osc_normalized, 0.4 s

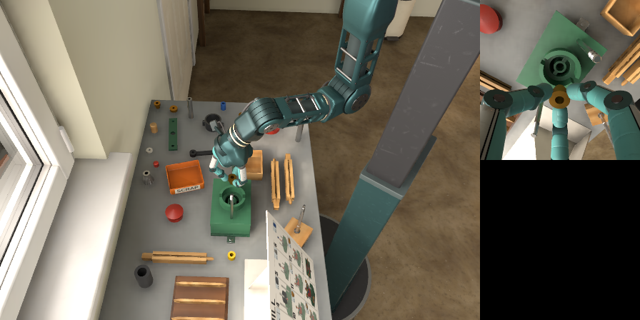R 220 249 188, 1 -1 -100, -77 -63 0, 19, tips 0 -18 152, 15 9 152, -15 9 152. Base. Camera -158 759 1042, 36 -52 -78, -80 -60 3

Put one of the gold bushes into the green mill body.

[-0.002, 0.005, -0.030, 0.004, 0.000, 0.005, 0.94, 0.000, 0.000, 0.000, 0.000, 0.000, 0.000, 0.000, 0.000, 0.000, 0.000, 0.000, 0.000]
